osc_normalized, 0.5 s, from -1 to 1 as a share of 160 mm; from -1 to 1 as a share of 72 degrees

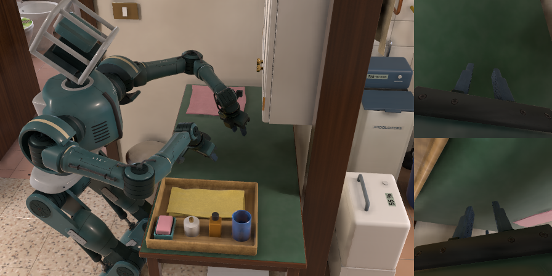R 420 165 83, 19 52 -83, -95 32 -1, 36. L 479 348 87, 14 38 -91, 94 -34 0, 36. Base. Camera 873 -1066 1116, -28 76 -59, 94 34 -2

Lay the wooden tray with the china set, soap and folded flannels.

[0.000, 0.000, 0.000, 0.000, 0.000, 0.000, 0.35, 0.000, 0.000, 0.000, 0.000, 0.000, 0.000, 0.35, 0.020, 0.102, 0.152]
